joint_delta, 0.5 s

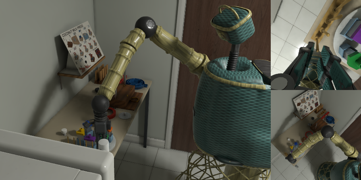R joints 128 -5 44 95 140 47 58, 677 194 141, 0 4 -100, 8 -100 -4, 19. Torso joints 582. Camera 427 1236 1005, 7 -89 -46, -100 -9 2

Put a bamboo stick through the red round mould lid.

R495497497500496495503482
